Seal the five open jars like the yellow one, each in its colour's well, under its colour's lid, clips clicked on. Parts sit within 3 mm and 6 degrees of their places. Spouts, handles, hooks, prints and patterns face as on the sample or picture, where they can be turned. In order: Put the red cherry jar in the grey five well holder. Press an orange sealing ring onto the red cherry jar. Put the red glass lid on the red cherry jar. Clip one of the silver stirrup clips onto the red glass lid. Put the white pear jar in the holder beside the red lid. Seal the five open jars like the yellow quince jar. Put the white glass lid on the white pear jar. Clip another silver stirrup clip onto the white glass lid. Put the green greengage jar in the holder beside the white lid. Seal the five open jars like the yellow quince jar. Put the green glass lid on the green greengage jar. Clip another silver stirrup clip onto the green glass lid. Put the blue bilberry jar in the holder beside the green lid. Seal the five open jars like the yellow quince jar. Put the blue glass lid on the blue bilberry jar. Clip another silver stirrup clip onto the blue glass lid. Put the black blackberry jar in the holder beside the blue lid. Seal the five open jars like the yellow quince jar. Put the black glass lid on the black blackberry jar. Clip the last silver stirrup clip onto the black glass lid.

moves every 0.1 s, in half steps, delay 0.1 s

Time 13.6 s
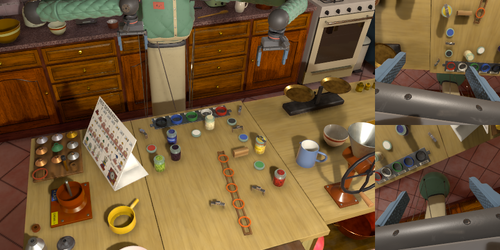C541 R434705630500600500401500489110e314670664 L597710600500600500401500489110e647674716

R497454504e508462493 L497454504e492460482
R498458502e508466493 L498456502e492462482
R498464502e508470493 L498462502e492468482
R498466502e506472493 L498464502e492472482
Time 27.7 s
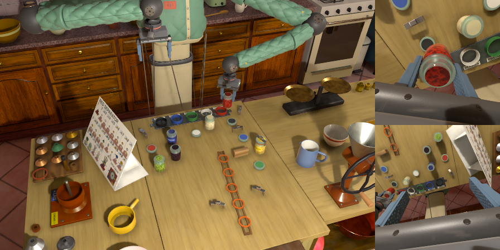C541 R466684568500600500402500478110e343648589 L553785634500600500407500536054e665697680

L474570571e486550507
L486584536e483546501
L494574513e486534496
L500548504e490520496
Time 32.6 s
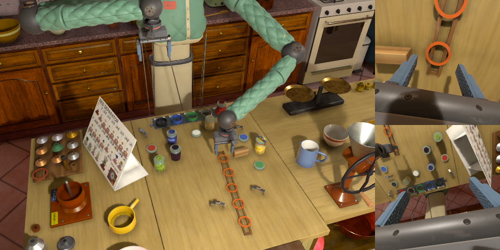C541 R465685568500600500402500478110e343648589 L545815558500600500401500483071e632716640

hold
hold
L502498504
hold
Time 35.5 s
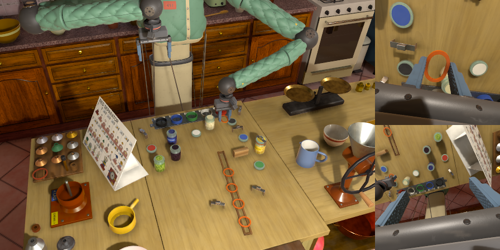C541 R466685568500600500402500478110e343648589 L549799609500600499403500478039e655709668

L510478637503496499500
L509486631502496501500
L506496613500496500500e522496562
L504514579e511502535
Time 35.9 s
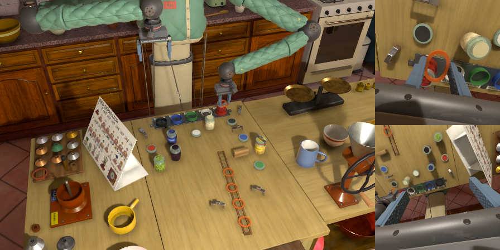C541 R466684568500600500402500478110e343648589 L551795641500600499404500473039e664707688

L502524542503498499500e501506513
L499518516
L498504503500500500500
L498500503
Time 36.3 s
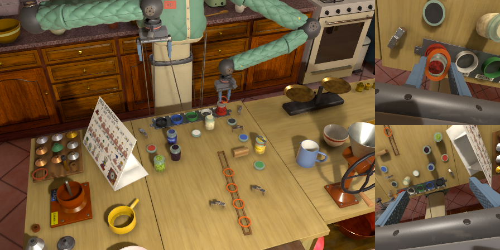C541 R466685568500600500402500478110e343648589 L551799648500600500404500472039e664708691

hold
L497498508
L494506520
L490518534
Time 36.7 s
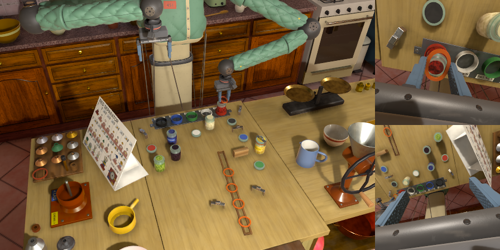C541 R466685568500600500402500478110e343648589 L551799649500600500404500472039e664709692

L490530531
L493532519
L497524508
L500510504500500500522
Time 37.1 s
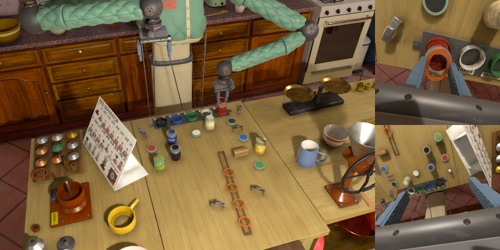C541 R466684568500600500402500478110e343648589 L549805654500600500404500473039e663713693

L501504503
hold
hold
hold
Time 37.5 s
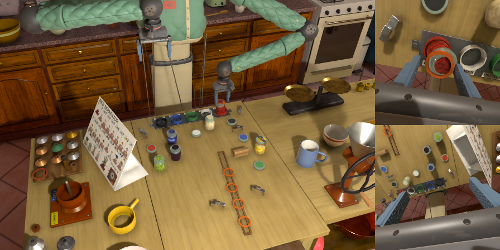C541 R466685568500600500402500478110e343648589 L549805654499600500404499473061e663712693

hold
L501506503498500506500
L501506503497500512481
L503504502
L502502501499498502500
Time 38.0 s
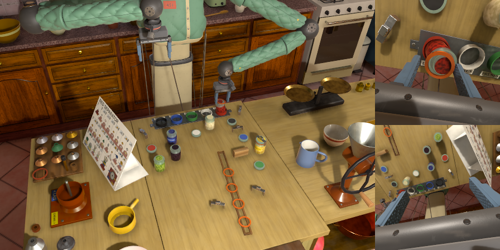C541 R466685568500600500402500478110e343648589 L549806655493600498404493473062e664711697

hold
hold
L500500500500500496500
L502496501503500492500
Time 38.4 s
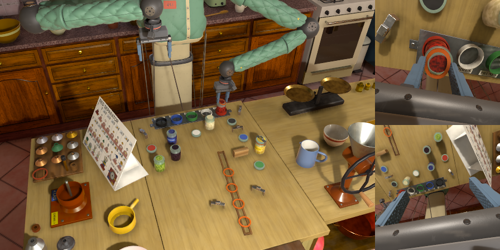C541 R466685568500600500402500478110e343648589 L549806655493600498404493472043e664711697

L502492501504500490500
L500490500502500489500
hold
L498496503
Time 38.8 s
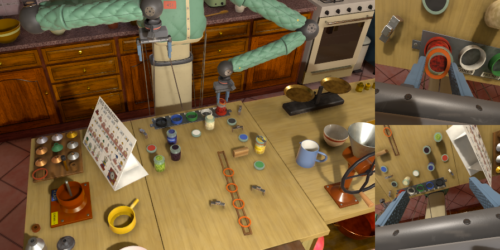C541 R466685568500600500402500478110e343648589 L550805654500600500404499472043e663712694

Le498494485
hold
hold
hold
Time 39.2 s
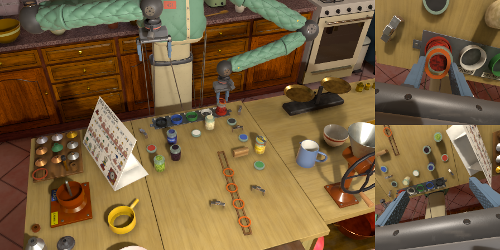C541 R466684568500600500402500478110e343648589 L550805655500600500404500472043e663711693

hold
hold
L497498501
hold
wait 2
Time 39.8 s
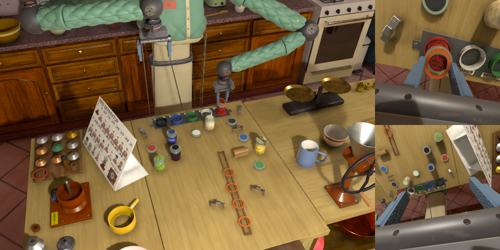C541 R466685568500600500402500478110e343648589 L549805654500600500404500472043e663712692

L499500502
L498504499501500498514
hold
hold
hold
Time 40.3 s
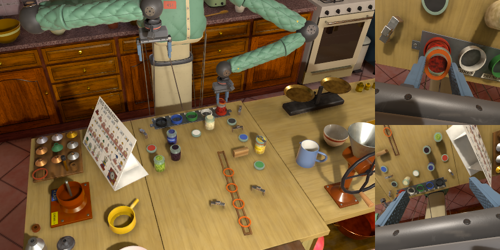C541 R466685568500600500402500478110e343648589 L549805654500600500404500472057e662712692

hold
L500504504
L498510503
L499514502
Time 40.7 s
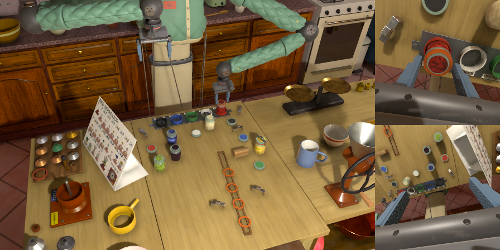C541 R466685568500600500402500478110e343648589 L549807654501600500404501472057e662713692

L500512500499500502507
L499508502
L498502503500500500500
hold
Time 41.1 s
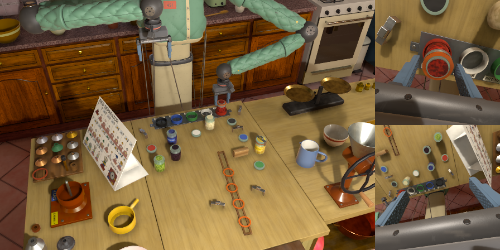C541 R466685568500600500402500478110e343648589 L549809654500600500404500472064e662714692

hold
hold
L499478502
L495458497
L472448480
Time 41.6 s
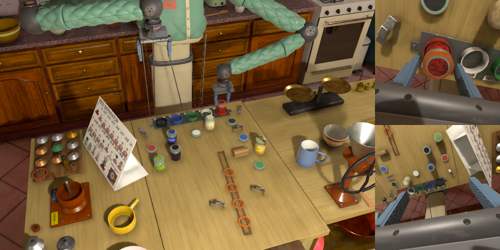C541 R466685568500600500402500478110e343648589 L549806654500600500404500472064e662712692

L447448461500500500507
L418466438e447536397
L401488425e425548379
L392498419e414552379
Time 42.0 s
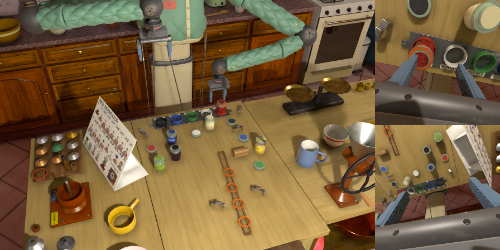C541 R466684568500600500402500478110e343648589 L539798646500600500404500472071e657716680

L391500421e408550387
L393500422e405544392
L398498423e404536401
L398498423e402530409
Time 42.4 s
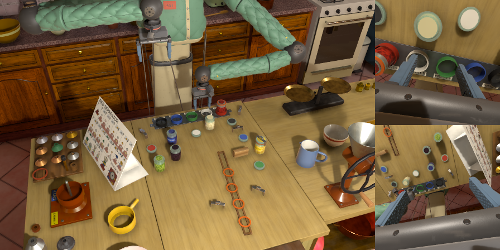C541 R465685567500600500402500478110e343648589 L514798627500600500404500472071e633729652

L394500420e397526413
L396500422e397520420
L399502421e396516424
L397500420e393512429
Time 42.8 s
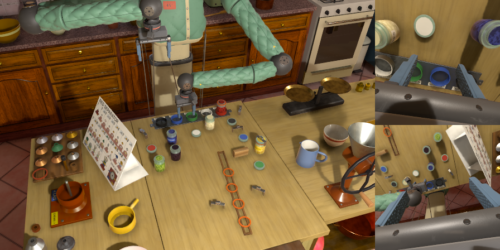C541 R465685568500600500402500478110e343648589 L492799610500600501404501472071e612733635

L397500420e390510434
L398498423e390506442
L396500422e386504444
L399502424e386500451
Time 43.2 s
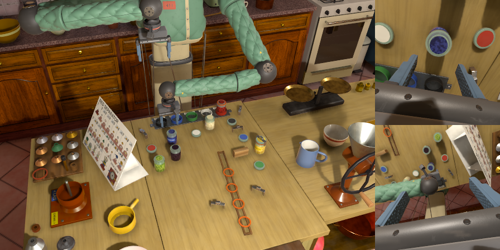C541 R465685567500600500402500478110e343648589 L470800592500600501404501472071e588735622

L406512428e390502461
L428540445e410512478
L462568471e439524499
L486568489e463526510
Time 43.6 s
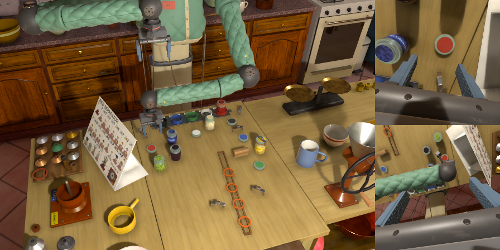C541 R465685567500600500402500478110e344648589 L452806579500600501404501472071e571737617

L501548498e480518509
L505526503
hold
L501498503
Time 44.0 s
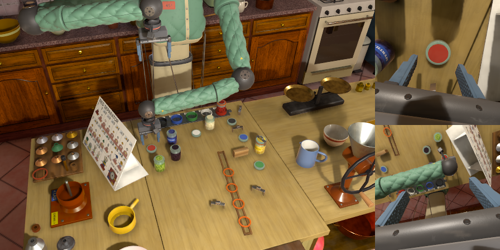C541 R466685568500600500402500478110e344648589 L451815578500600500404500472071e569740618

hold
hold
hold
L503496502
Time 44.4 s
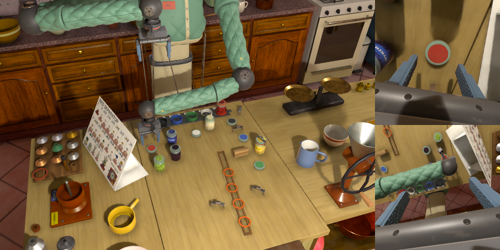C541 R465685568500600500402500478110e344648589 L451815578500600500404500472071e569740618

L505496503
hold
hold
L501496503
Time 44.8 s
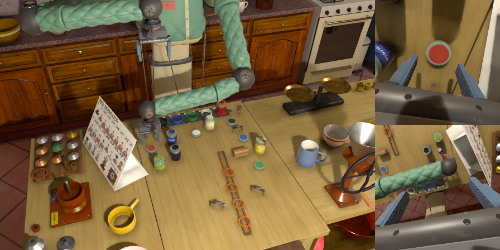C541 R465685568500600500402500478110e344648589 L451815578500600500404500472071e570740619

hold
L502508501
L502528497
L503544495
L502548497
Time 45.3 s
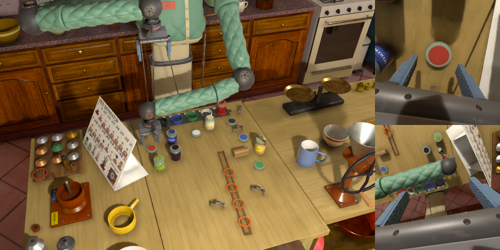C541 R465685568500600500402500478110e344648589 L452819577500600500404500472071e568742620

L503536499500500500460
L502516501500500500460
L502500501500500500460
L502496501500500500460
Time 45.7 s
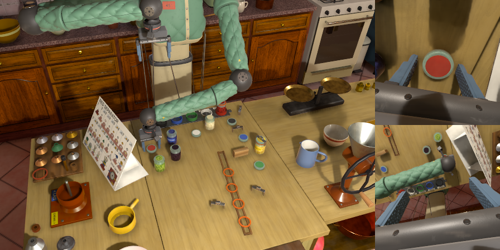C541 R465685568500600500402500478110e344648589 L452825577500600501404500472053e567744621

L502496501497500501490
L502496501497500501490
L501488503500500500490
L501470503e496486488
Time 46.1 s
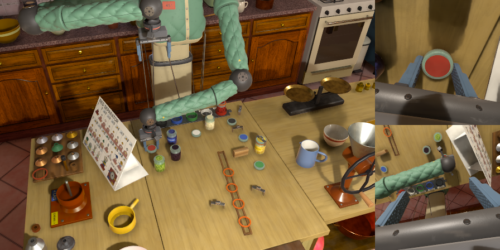C541 R465685568500600500402500478110e344648589 L452825577500600500404500472053e567744621

L502440504e505474482
L505410503e512466477
L521396516e531466482
L546400536e556468493
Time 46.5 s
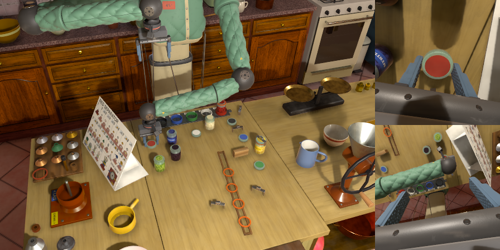C541 R465685567500600500402500478110e344648589 L452812577500600500404500472053e572737617

L576424556e582478510
L597458571e598488529
L609484579e605498543
L609496582e604496552
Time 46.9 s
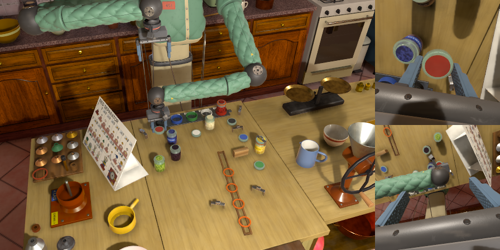C541 R466685568500600500402500478110e344648589 L468799589500600500404500472053e593734623

L609500582e604494557
L608498581e603490561
L609498582e605486567
L609498582e603482573
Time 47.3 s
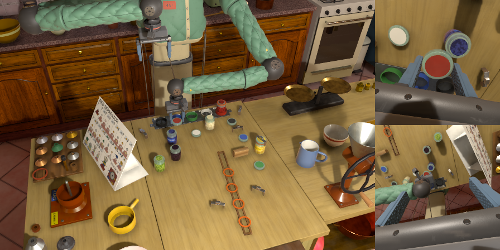C541 R465685568500600500402500478110e343648589 L491799605500600500404500472053e616732637

L609498579e601476576
L610498580e599472582
L609498579e594466586
L608498581e593460593
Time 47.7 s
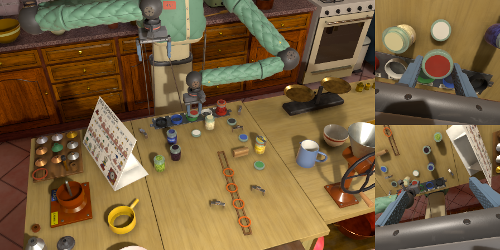C541 R466685568500600500402500478110e343648589 L514798621500600500404500472053e637726655

L609496582e591454599
L606496580e586450603
L604498576e580446606
L595498570e569444601
